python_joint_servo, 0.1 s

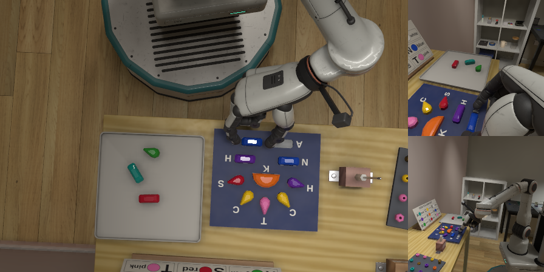R joints -33 -1 114 -76 100 130, 534 67 41, 50 -13 -85, -25 -97 0, 29, tips 21 31 177, 21 102 178, 9 62 101, -14 58 92, -30 55 82. Torso joints 285. Base. Camera 579 -42 1011, -7 1 -100, 15 99 0
arm.servo_j([-0.573, -0.012, 1.985, -1.335, 1.740, 2.268])
arm.gripper.move(0.029)
arm.move_thumb(0.021, 0.031, 0.177)
arm.move_index(0.021, 0.102, 0.178)
arm.move_middle(0.009, 0.062, 0.101)
arm.move_ring(-0.014, 0.058, 0.092)
arm.move_little(-0.030, 0.055, 0.082)
torso.move(0.285)
base.move(0.000, 0.000, 0.000)

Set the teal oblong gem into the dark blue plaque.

arm.servo_j([-0.567, -0.017, 1.953, -1.350, 1.786, 2.228])
arm.gripper.move(0.032)
arm.move_thumb(0.021, 0.029, 0.177)
arm.move_index(0.021, 0.104, 0.178)
arm.move_middle(0.009, 0.062, 0.104)
arm.move_ring(-0.014, 0.057, 0.094)
arm.move_little(-0.030, 0.055, 0.084)
